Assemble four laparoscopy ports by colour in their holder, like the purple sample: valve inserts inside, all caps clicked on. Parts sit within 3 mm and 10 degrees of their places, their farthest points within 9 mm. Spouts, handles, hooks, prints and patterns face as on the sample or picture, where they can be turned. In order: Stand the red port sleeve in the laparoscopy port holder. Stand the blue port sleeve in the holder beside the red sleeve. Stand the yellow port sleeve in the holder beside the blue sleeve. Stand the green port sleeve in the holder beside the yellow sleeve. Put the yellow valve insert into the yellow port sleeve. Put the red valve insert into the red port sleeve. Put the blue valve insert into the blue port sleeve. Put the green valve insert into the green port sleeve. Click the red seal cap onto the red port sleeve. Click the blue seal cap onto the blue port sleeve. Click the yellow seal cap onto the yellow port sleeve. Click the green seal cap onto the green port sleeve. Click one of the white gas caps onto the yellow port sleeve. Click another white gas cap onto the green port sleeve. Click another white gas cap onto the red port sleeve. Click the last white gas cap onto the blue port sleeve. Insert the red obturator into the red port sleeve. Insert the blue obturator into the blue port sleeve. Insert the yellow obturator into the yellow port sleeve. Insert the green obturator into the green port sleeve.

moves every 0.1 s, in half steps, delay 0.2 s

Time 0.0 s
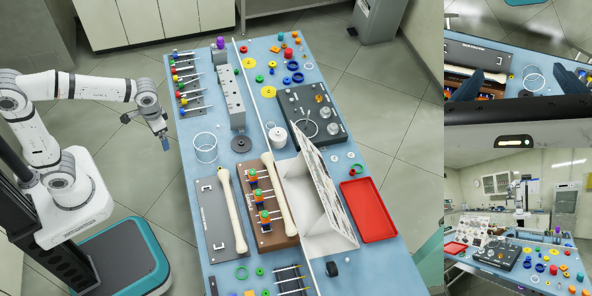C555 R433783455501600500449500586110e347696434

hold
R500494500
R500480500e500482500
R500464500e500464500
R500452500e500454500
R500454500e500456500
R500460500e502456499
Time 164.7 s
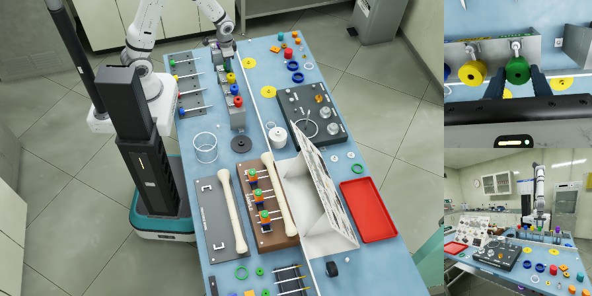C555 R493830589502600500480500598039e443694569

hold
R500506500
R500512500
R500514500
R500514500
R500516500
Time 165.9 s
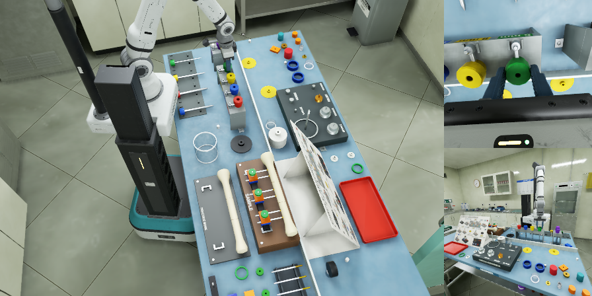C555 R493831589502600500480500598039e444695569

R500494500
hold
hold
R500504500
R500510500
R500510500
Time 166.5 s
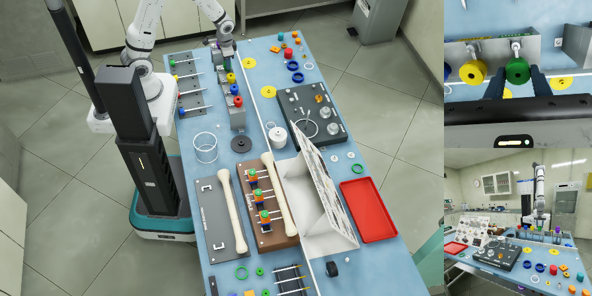C555 R493829589502600500480500598039e443694569

R500506500500500500510
R500502500502500499509
hold
R500500500500500500500
hold
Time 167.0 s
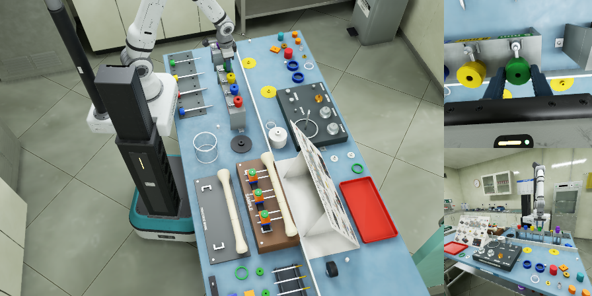C555 R493831589503600501480500598044e444695569

hold
hold
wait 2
R500484500
R502468499
R512460505500504500500
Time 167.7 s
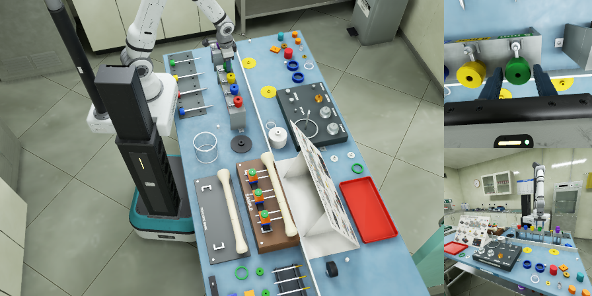C555 R493831589502600501480500598048e444695569

R525466514500510500500
R551482526500518500500
R572498538500524500471
R589510545501530502500
R596514548501534502500
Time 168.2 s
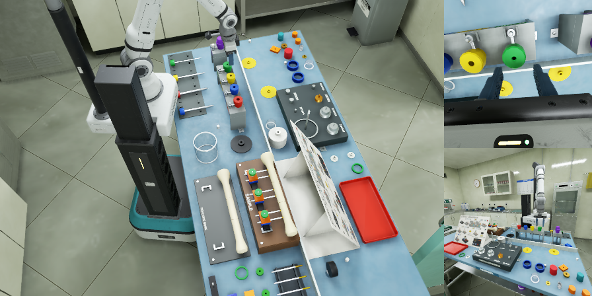C555 R498823592503600501486500599048e442694568

R597520548500534500500
R597524550500534500500
R597530550500532500500
R596534548502532499500
R593538548502532499500
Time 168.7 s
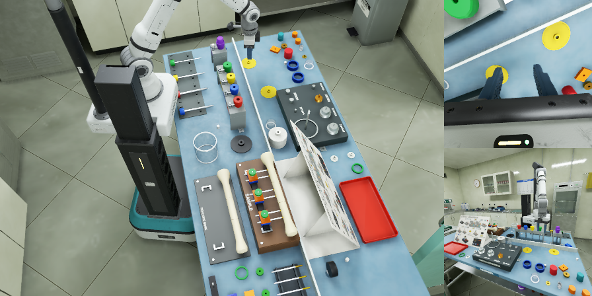C555 R524828605501600500518500598043e463709579

R592540546502532499500
R590546547500532500500
R589550545500530500500
R587554544500530500500
R581556542502528499500
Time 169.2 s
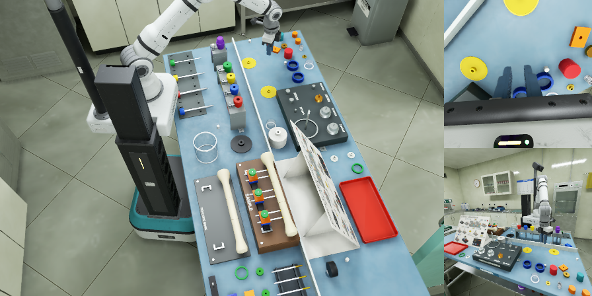C555 R546837616500600500542500591019e476726585

R566560534502522499500
R546560526501516497500
R525548514
R510532506
R503516501500500500500
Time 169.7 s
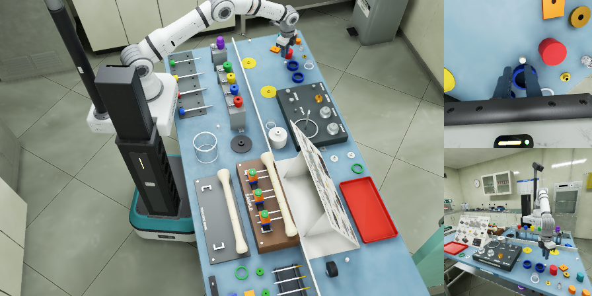C555 R565853626500600500562500579019e489755591

hold
hold
hold
R499510498
R499522498
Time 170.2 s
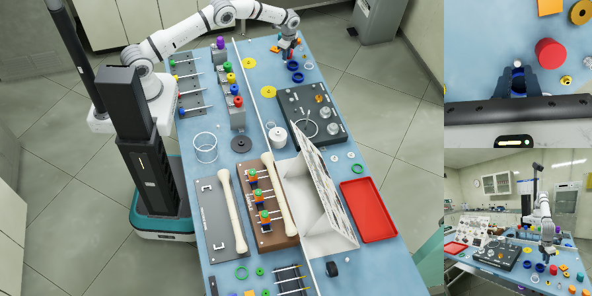C555 R566856627500600500562500578019e490757592

R499534498
R500536500
R500530500
R500520500
R500508500
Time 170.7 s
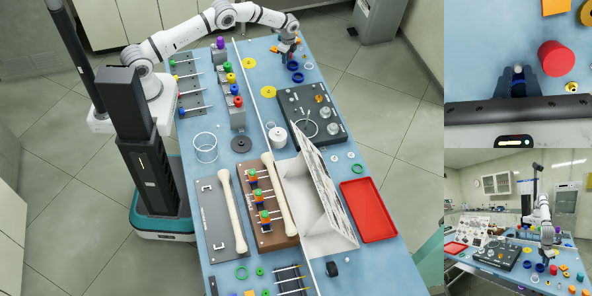C555 R566862626500600500562500578019e491761592

hold
hold
R500500500500500500481
hold
R500502500
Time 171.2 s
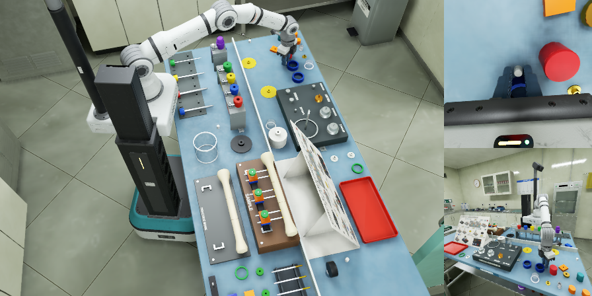C555 R566864626500600500562500578016e491763592

hold
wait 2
R500484500
R497462499
R492432493502498499500
R483414484500492500500
